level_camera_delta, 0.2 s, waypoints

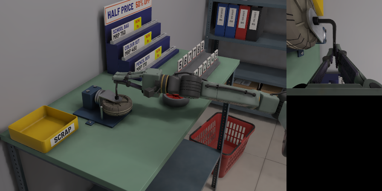R -84 449 938, -96 0 26, 0 -100 0, 5. Base. Camera 559, 0 48 88, 100 0 0

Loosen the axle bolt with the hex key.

R492500500500493500495 B500500500
